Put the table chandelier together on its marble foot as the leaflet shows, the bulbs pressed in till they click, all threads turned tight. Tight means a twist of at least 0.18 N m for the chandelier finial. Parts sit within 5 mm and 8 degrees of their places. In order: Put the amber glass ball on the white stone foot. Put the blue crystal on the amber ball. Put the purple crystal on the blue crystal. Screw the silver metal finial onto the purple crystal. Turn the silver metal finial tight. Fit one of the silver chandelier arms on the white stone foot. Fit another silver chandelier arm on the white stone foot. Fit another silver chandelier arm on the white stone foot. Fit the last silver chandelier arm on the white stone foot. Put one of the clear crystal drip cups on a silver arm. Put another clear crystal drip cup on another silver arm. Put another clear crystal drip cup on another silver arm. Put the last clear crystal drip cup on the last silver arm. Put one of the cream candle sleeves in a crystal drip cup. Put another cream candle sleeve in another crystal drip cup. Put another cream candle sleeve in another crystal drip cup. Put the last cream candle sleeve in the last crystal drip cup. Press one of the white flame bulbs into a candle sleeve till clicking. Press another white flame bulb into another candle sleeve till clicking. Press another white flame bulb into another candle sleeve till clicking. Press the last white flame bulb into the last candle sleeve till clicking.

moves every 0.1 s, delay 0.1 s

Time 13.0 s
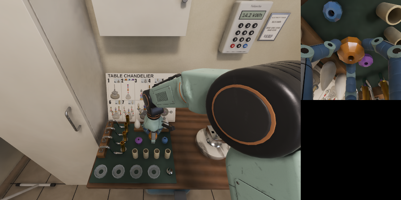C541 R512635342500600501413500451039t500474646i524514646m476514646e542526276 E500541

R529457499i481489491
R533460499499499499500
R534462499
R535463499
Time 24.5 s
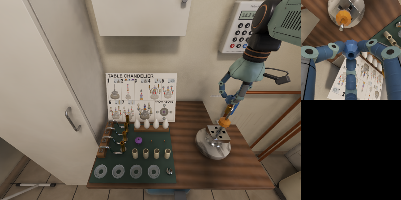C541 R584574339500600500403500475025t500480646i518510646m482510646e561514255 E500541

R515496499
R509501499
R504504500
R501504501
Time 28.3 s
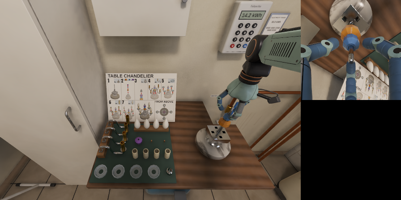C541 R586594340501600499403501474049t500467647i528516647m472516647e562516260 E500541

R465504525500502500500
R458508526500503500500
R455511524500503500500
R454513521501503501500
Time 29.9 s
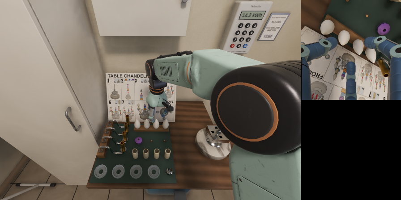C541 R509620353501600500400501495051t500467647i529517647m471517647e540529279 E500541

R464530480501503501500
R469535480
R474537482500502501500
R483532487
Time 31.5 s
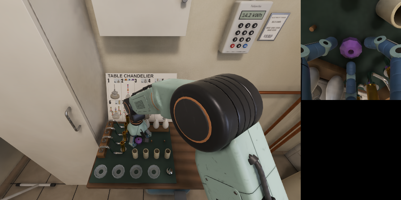C541 R491652342500600500400500500051t500467647i529517647m471517647e529537285 E500541

hold
Rt500505500i495497500m504497500
hold
Rt500505500i495497500m504497500
Rt500505500i495497500m505497500
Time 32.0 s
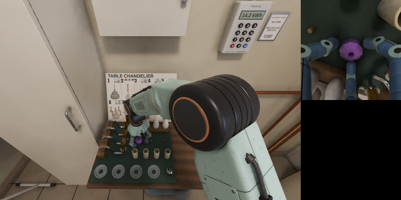C541 R491652342500600500400500500043t500471647i525514647m474515647e529537285 E500541

Rt500505500i495497500m505498500
Rt500505500i495497500m505498500
Rt500499500i499499500m505497500
Rt500506498i492495496m507495497
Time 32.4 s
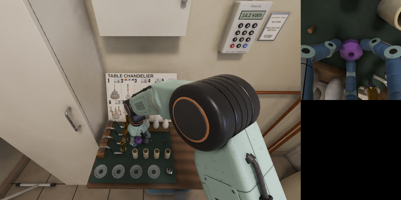C541 R491652343500600500400500500036t500474647i522513648m478513647e529537285 E500541

Rt500512495i484491492m515491493
Rt500513495
R500498500m514493493
R501488500
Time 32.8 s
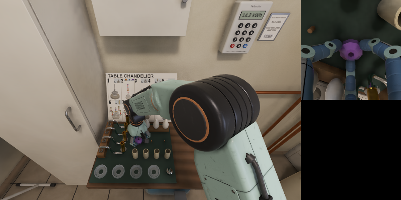C541 R491651342500600500400500500033t500475646i521512647m479512647e529537285 E500541

R502476500i485491493
R510466500
R520459499
R528458499
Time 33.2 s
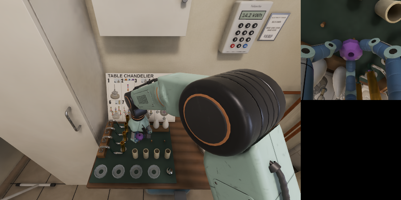C541 R495638342500600501400500500033t500475646i521512647m479512646e534530279 E500541

R533460499t500513494i483490491m516492492
R537463499t500515494i481489490m518490491
R538465499t500517493i479488489m519489490
R539466499t500516493
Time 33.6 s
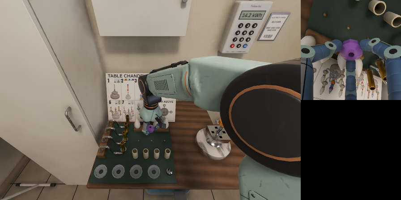C541 R511621342499600501400500500032t500475646i521512647m479512646e544522270 E500541

R540467499
R541468499
R541469499
R543469499
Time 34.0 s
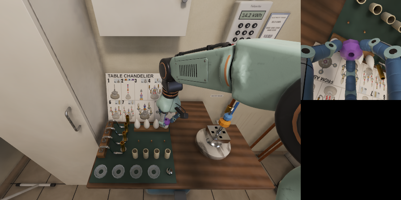C541 R529607341499600501400499500032t500476646i521512647m479512646e552517262 E500541

R543470499
R542470499
R543471499
R543472499
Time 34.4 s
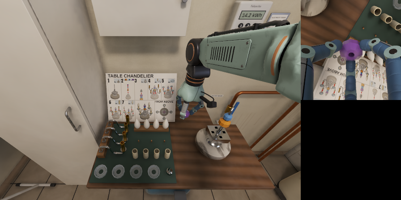C541 R548594340500600500400500500032t500476646i521512647m479512646e556514256 E500541

R544472499
R544473500
R544474500
R545475499
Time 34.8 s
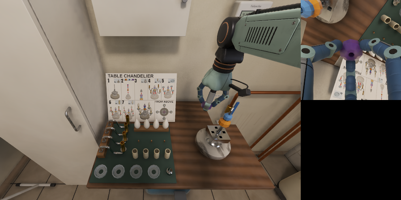C541 R567582339500600500400500500032t500476646i521512647m479512646e559514254 E500541

R545477499
R539482499
R532488499
R522495500i480487489m520490490
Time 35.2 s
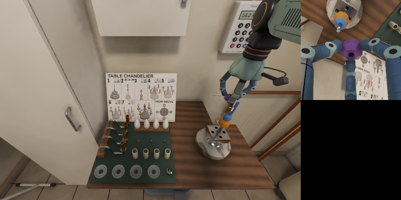C541 R582574339500600500400500500032t500476646i521512647m479512646e561514255 E500541

R515499500
R509502500500501499500
R505504500t500513495i482489491m517491492
R502503500500500499500t500511496i485491493m514493494
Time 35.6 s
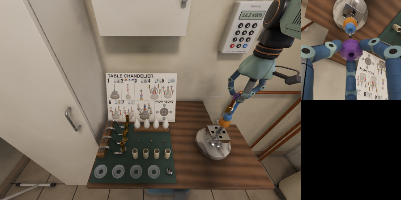C541 R589574338500600500400500501032t500476646i521512647m479512646e562515256 E500541

R501502500
hold
hold
hold
R499508500
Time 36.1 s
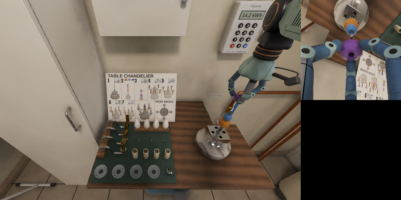C541 R589575338501600500400501501033t500475646i521512647m479512646e562515256 E500541

R499516500
R500520500
R500520499t500513495i483490492m516491492
R500516499t500512495i484490492m515492492
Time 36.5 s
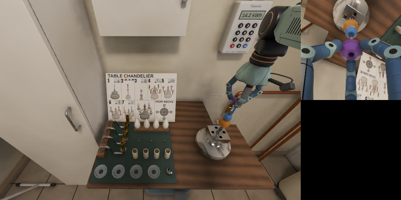C541 R589581338501600500400501501033t500475646i521512647m479512646e562515256 E500541

R500510500t500514494i482489491m517491491
R500505500t500512495i484490492m515492493
Rt500511496i485491493m513493494
R500500500
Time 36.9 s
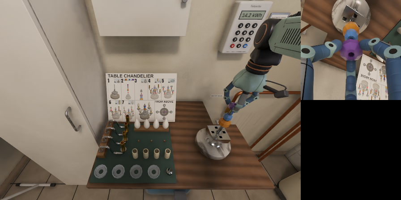C541 R589585338501600500400501501033t500475646i521512647m479512646e562515257 E500541

hold
R500501500
R500507500
R500514500
R500518500499500500500
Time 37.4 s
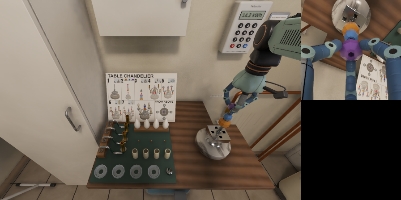C541 R589588338501600500400501501033t500475646i521512647m479512646e562515257 E500541

R500517500t500509497i489493495m510494496
R500510500t500503499i496498499m504498499
Rt500499500i501501500m499501500
R500501500t500497500i503501500m497502500
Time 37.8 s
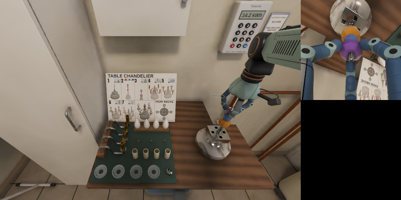C541 R589593338501600499400501500034t500475647i522512647m479512646e563515258 E500541

Rt500495500i504502500m496502500
Rt500493500i507504500m494504500
Rt500495500i505503500m495503500
Rt500498500i503502500m497502500
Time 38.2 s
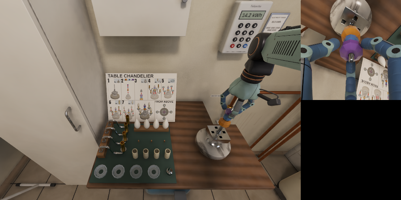C541 R589593338501600499400501500046t500468647i527515647m474515646e563515258 E500541

R500498500
R500490500
R499482499
R494484491500499500500
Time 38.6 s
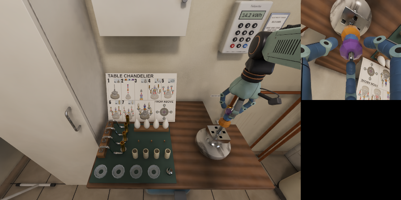C541 R589590338501600499400501500049t500468647i529516647m472516646e562515257 E500541

R487491481t500505500i495498500m504498500
R477500471500498500500
R469509465500497500500m504498500
R465517465500496500500t500503499i496498498m504498499
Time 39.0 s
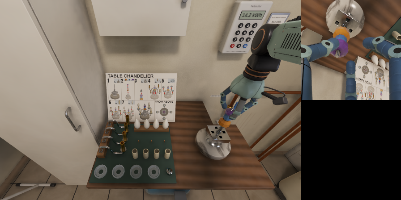C541 R581588329501600500400501498041t500472647i525514647m475515646e558511245 E500541

R463522467500495501500t500508498i490494496m509494497
R462525471499495501500t500501500i499500500m501500500
R462527475499495501500t500498501i502501501
R462530478500495501500t500496501
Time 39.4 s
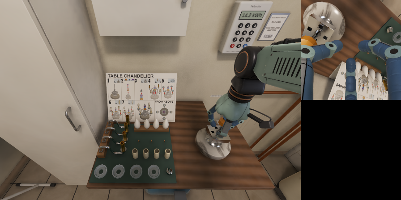C541 R565599315501600499400501491031t500476646i519511645m480512645e557510233 E500541

R462532481500495501500
R462534484500495501500
R463535486500495501500
R463537489500495501500
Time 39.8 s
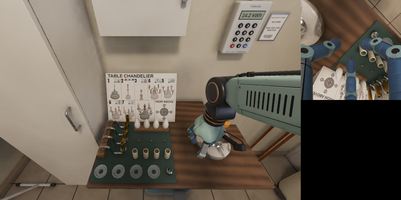C541 R550611308501600500401501484037t500473646i523513646m477514646e559510232 E500541

R464539491500495501500
R466540494500496501500
R469540496500497501500
R478533498500498501500
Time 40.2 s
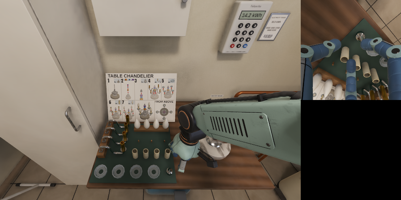C541 R533630304501600500403501476038t500473646i523513646m477514646e556512245 E500541

R487524500
R494514501
R498507501500499501500
R500503500
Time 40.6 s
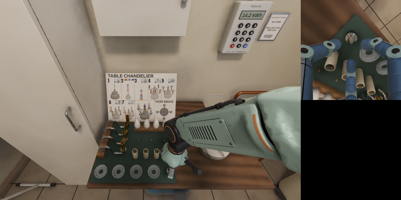C541 R528639303500600500403500475038t500473646i523513646m477514646e553513251 E500541

hold
R500500500
hold
R500501500
R500507500
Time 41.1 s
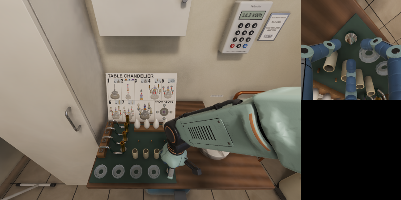C541 R528640303500600500403500474038t500473646i523513646m477514646e553513251 E500541

R500515500
R500521500
R500524500
R500522501
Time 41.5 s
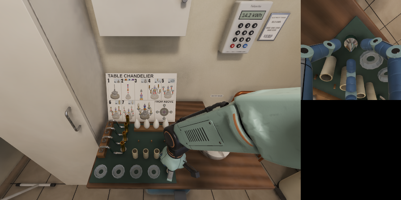C541 R528648303500600500403500474038t500473646i523513646m477514646e551516258 E500541

R500518500
R500510500
hold
hold
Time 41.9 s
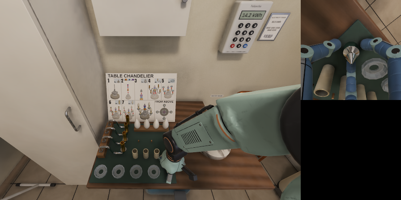C541 R528653304500600500403500474038t500473646i523513646m477514646e549517262 E500541

Rt500505500i496498500m503497500
hold
Rm503498500
Rt500505500i496498500m504498500
Rt500505500i496498500m504498500
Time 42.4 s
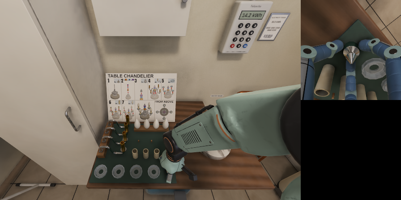C541 R528653303500600500403500474029t500478646i520511646m480511646e549517262 E500541

Ri496498500
Rt500505500i496498500m504498500
Rt500502499i497498499m503498499
Rt500507497i492495496m508495496
Rt500511494i486492492m514492492
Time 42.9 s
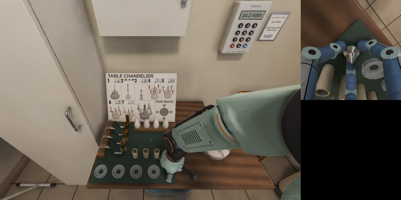C541 R528653304500600500403500474022t500482647i517510647m483510647e549517262 E500541

R500498500t500512494i485491492m515492492
R503490501
R507479504501498500500t500510495
R514469508500496500500m513492493
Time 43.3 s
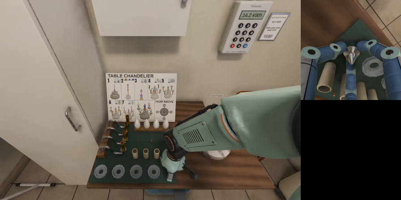C541 R529648304500600501404500473021t500483646i516510646m484509646e551516258 E500541

R521463512500495500500
R526460516500494499500
R528460516500492499500
R529461517500492500500
